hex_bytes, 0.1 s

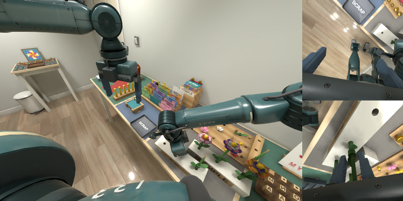R 132 449 218, 38 92 2, -6 0 100, 26. L -99 210 293, 0 100 0, 94 0 -34, 110. Base. Camera 550, 0 62 79, 100 0 0

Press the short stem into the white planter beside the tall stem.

75780D73E7CA84A769C3D800800800800800800000800800800
